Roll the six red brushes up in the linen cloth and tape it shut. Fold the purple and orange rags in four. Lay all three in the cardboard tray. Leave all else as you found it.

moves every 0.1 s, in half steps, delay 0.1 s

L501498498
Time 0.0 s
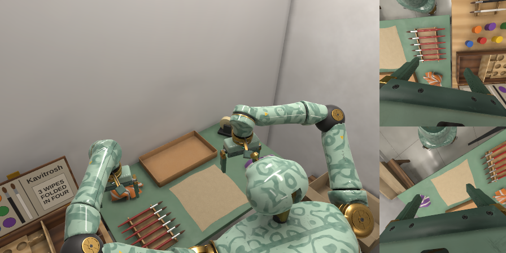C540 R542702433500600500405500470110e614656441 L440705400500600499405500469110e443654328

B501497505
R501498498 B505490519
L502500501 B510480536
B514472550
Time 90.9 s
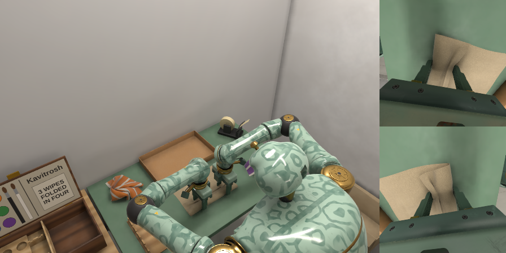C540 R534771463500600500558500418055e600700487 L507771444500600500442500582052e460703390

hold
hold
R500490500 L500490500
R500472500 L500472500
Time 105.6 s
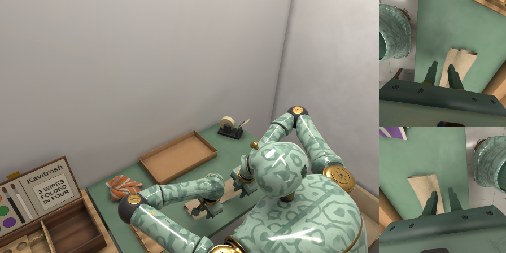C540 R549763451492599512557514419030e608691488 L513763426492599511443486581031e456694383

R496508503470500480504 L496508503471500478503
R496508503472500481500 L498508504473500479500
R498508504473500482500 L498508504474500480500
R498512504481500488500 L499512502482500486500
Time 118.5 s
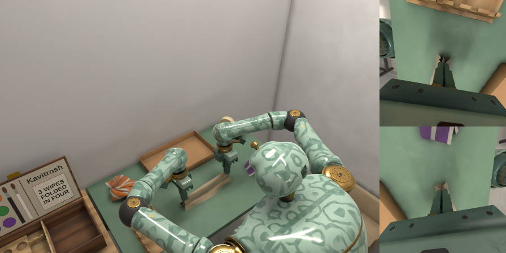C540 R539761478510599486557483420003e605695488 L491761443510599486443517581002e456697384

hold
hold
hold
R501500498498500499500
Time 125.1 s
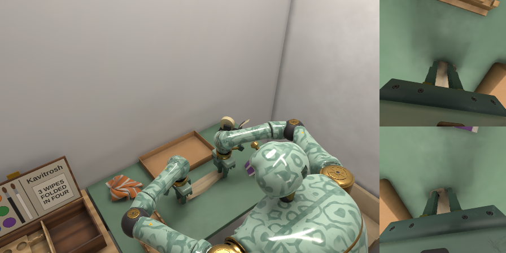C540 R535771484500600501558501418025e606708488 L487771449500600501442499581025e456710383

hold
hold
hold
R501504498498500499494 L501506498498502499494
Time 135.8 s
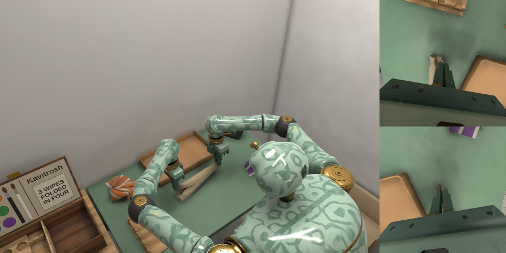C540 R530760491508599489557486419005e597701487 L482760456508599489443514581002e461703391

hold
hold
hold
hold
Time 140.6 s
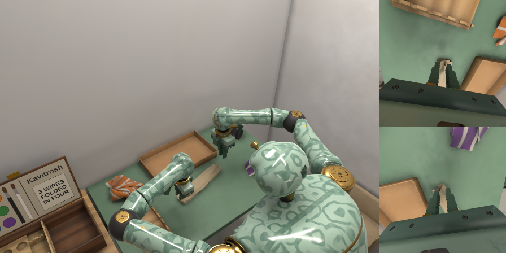C540 R537748495500600500558500419016e611694489 L486752440490598515443482580016e449697371

R543448504519500515500 L489468469
R541454503519500512500 L492470471
R526472502510500507500 L496482482
hold
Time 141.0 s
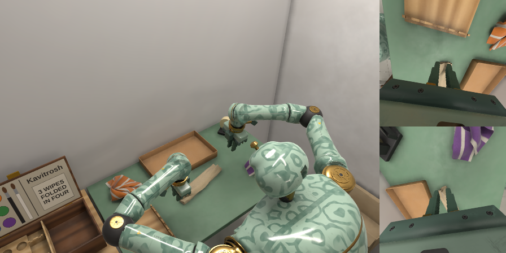C540 R546738496490598514557517420016e624691489 L484745433490598515443482580016e448693366

R500500500 L498500499
hold
R505496503502500501500
R521492525507492508500
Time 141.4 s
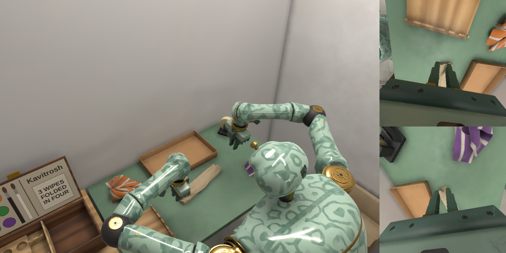C540 R546737496489598514557518420016e625691489 L484745433490598514443482580016e448693366

R538488549512482515503
R547486561517478520500
R547486561518478521500
R546486563517478520500
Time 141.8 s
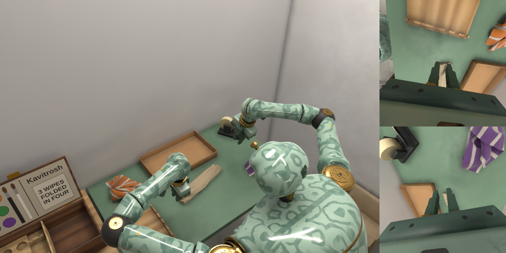C540 R554735507476595521564532430019e640697487 L484745433490598514443482580016e448693366

R546486563517480520503e574518475
R547484561518480521500
R547484561517478520500
R547484561517478520500
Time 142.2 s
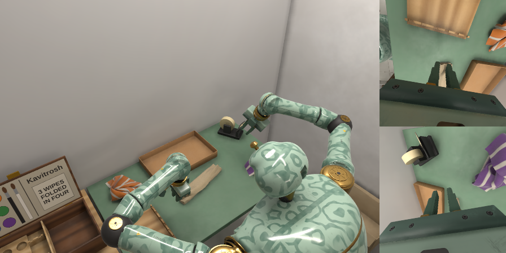C540 R564732521458587527568550446022e655701481 L484745433490598514443482580016e448693366

R545486560517478520503
R545486562518478521500
R541488560517480520500
R530498552515486515500
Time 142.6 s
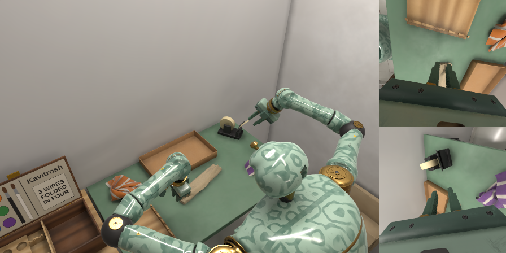C540 R574729534441576528567565464025e664704476 L484745433490598514443482580016e448693366

R516510542509492509500
R501520532504496505500
R493526526
R492528525
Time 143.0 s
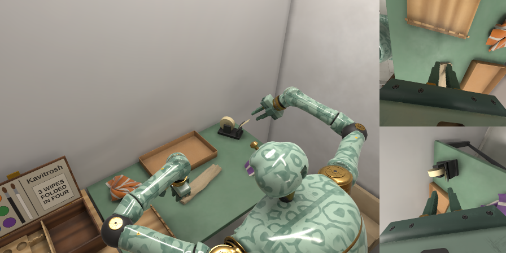C540 R577733543435571528565571471025e662706477 L484745433490598514443482580016e448693366

R490526524
R493516514
hold
hold
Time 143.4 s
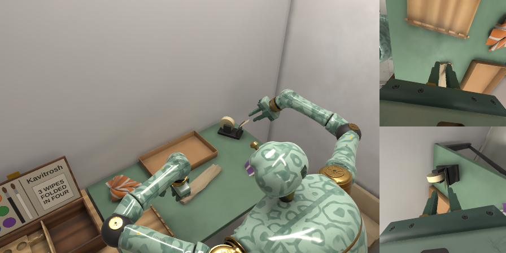C540 R575737547435571528565571471025e659708479 L484745433490598514443482580016e448693366

hold
R497510501
R494518503
R491520504
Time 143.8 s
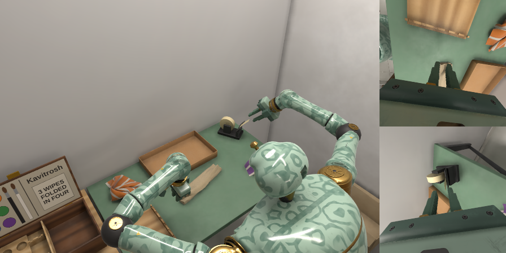C540 R574739547435571528565571471025e659708479 L484745433490598514443482580016e448693366

R491518504
R489516503
R489514503
R488512505
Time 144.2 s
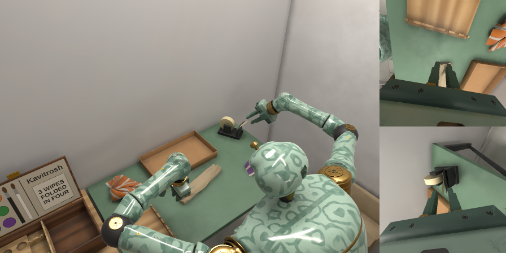C540 R572743548435571528565571471025e657710480 L484745433490598514443482580016e448693366

R488510505
R493506501
R498502499
hold
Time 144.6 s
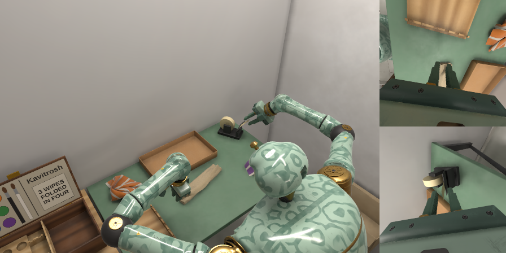C540 R570745549435571528565571472025e655711481 L484745433490598514443482580016e448693366

R500498500500500500487
hold
R501498498
hold
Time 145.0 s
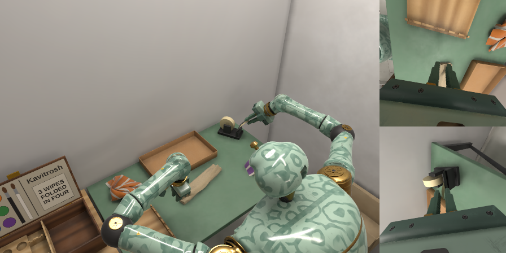C540 R570745549435571528565571471012e655711481 L484745433490598514443482580016e448693366

hold
R500500500500500500488
hold
R501498498
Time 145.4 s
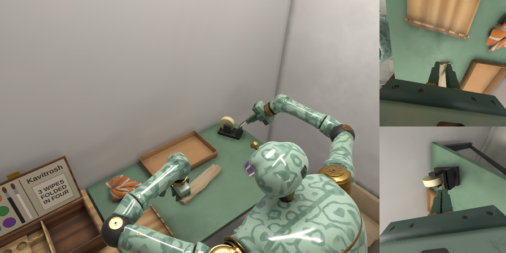C540 R570745549435571528565571471002e655711481 L484745433490598514443482580016e448693366

hold
hold
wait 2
R495496502497500494500e484490510
R488492505495500488500e471484516
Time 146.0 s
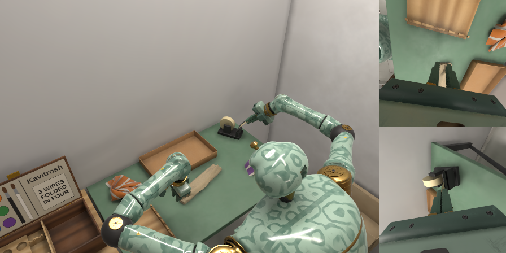C540 R570745549437572527566569471002e654710482 L484745433490598514443482580016e448693366

R484490505494500486500
R486492506493500483500
R486492506493500483500
R487492504493500483500
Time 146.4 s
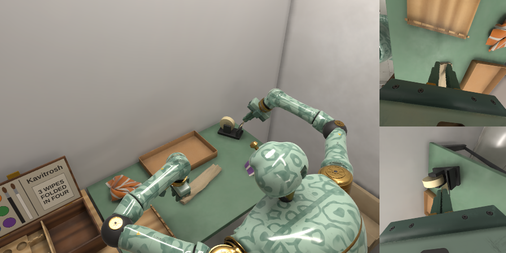C540 R566743551446581523574559468002e645707485 L484745433490598514443482580016e448693366

R486494506493500483500
R486492506494500486500
R487492504494500486500
R489490503496500487500
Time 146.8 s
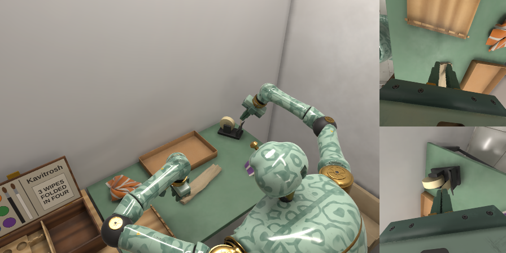C540 R563742552455588519580548465002e636704488 L484745433490598514443482580016e448693366

R489486503497500492500
R492482503
R495480502499500497500
R496482500
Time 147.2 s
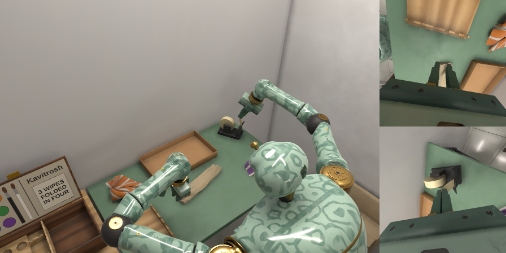C540 R562739553459590517582544464002e630702489 L484745433490598514443482580016e448693366

R493482501499500497500
R495482502
R495484502
R496484500499500497500
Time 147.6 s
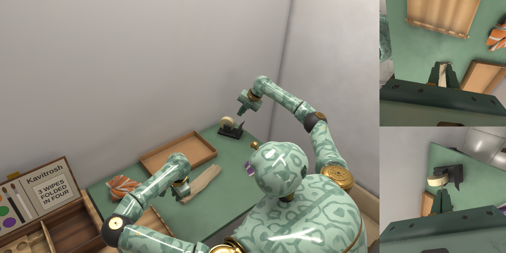C540 R560736554460590517583543464002e627700490 L484745433490598514443482580016e448693366

R497488501
hold
hold
hold
hold
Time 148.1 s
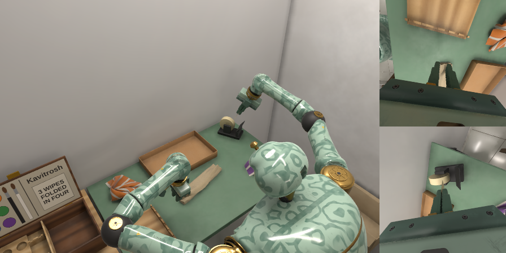C540 R560734554461591517583542464002e626699490 L484745433490598514443482580016e448693366

R508480480503500506500
R517460459505500512500
R514460447506502514500
R501472437506504514500
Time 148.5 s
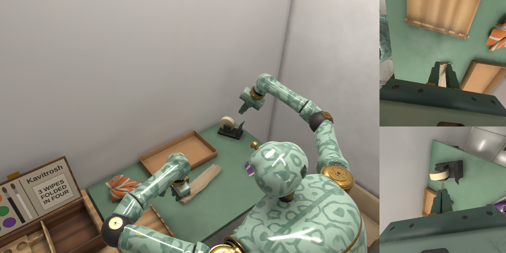C540 R562728547455587520580549465002e637699488 L484745433490598514443482580016e448693366

R486492427507506513500
R476506420507508513500
R471512413506508514500
R469514412506508514500
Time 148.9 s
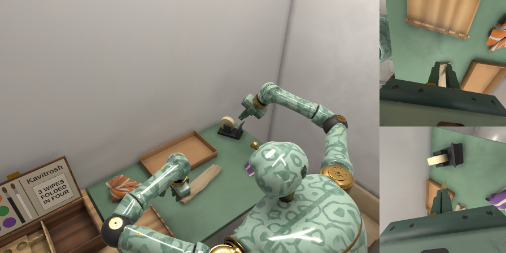C540 R557729530448581528572559464002e649701484 L484745433490598514443483580016e448693366

R468514414506508514500
R470516414506508514500e521504491
R471516413506508514500
R468514414508508515500
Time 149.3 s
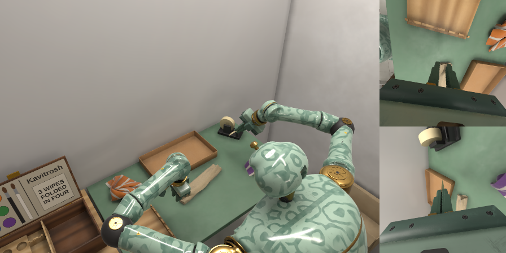C540 R551732512442573536563568463002e653703482 L484745433490598514443483580016e448693366

R466516414508508515500
R466520419506508514500
R465522428507506513500
R464522436506506510500
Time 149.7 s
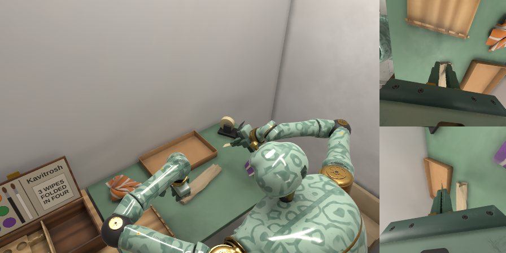C540 R543736495437564544553577464002e649707484 L484745433490598514443482580016e448693366

R463524440507506508500
R464526443507506508500
R462526444506506510500
R461526446506504510500
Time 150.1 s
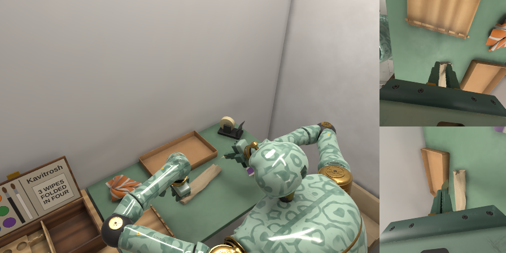C540 R535741482435557550545582465002e635714488 L484745433490598514443482580016e448693366

R460526447507504508500
R461528446507506508500
R461528446507506508500e418548489
R461528446507506508500e419550482
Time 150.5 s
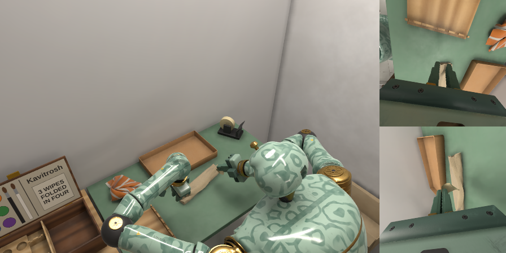C540 R526747470433550555539587468002e618724487 L484745433490598514443482580016e448693366

R461528446507506508500e422554473
R463526449507504508500
R476514467
R492504489501502503500
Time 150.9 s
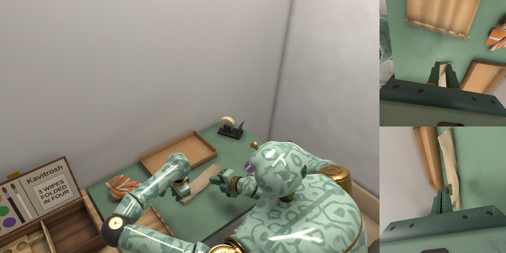C540 R519753460433544559533590471002e604734481 L484745433490598514443482580016e448693366

hold
hold
hold
hold
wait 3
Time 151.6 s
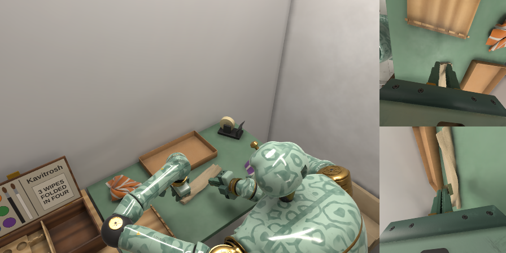C540 R519753460433544560533590470002e604735481 L484745433490598514443482580016e448693366

hold
hold
hold
R501500498
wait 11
L503500524497492489495
L506502548491484477492
L508504558491480475500
L509502557492480476494
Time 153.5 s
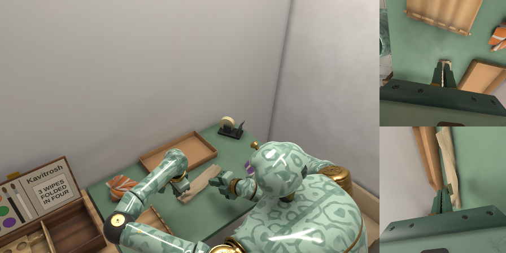C540 R519753460433544560533590470002e604735481 L485746440499600509435492576006e450694372

L511504553492482476500
L513506552494484477500
L515510549499488481500
L517512541502494488500
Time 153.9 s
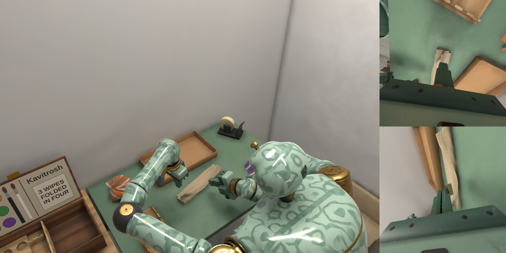C540 R519753460433544560533590470002e604735481 L487747452516599505426509567000e454697381

L520516535505498491500
L521516533505500491500
L521516533505500491500
L519516533505498491500
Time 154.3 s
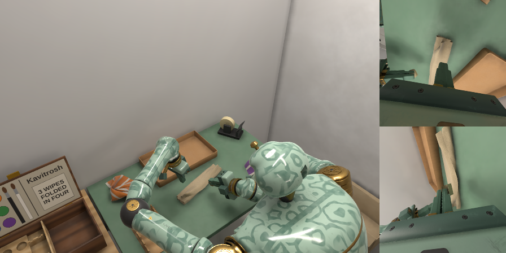C540 R519753460433544560533590470002e604735481 L491751460523597507426513566000e458701387

L512510520
L504502505503500499500
L501498498
hold
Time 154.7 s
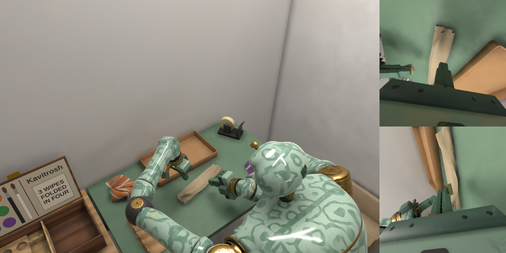C540 R519753460433544560533590470002e604735481 L493753463526596509426514566000e459703388

R500498500503498499500 L500498500500500500510
R500498500511494492500 L502492501498500499507
R502500501518488482500 L504486502496502500500
R503500499522486480500 L504484502494502499500
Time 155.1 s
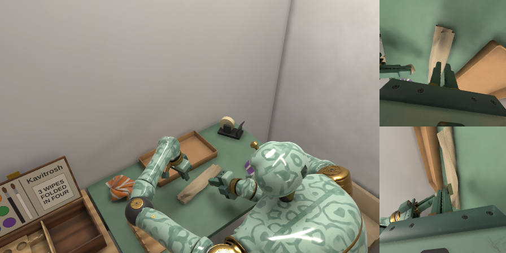C540 R519753460433544560537590477002e603733482 L493752464526596508426515566004e460702389

R501500498525484479500 L503482504494500499506
R499498497525484479500e488470510 L503484504493500501500
R500498500522486480500 L504484502493502501509
R502498501522486480500 L504484502494502499500
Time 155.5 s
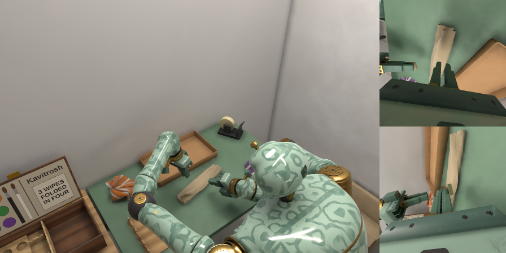C540 R519753460433544560553585498002e601727483 L494748464527596503427519565013e462699393

R501500498523484478500 L504484502494500499504
R501500498523484478500 L505486503494500499500
R501498498522486480500 L505486503496500500503
R501498498524486481500 L508488502495502502500
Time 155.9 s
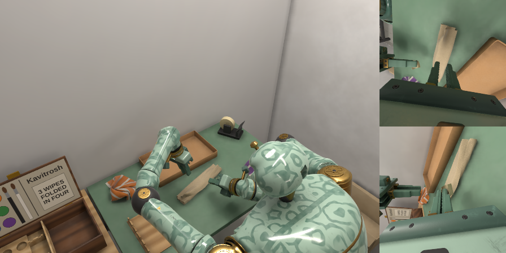C540 R519753460433544560565574518002e600723484 L495745465527596498427522565020e465697395

R501498498524484481500e488468505 L509488500493502501500
R500500500522484480500 L517486502492502498500
R500498500523486478500 L524484501490502497500
R503498499523486478500 L532486499490502497500
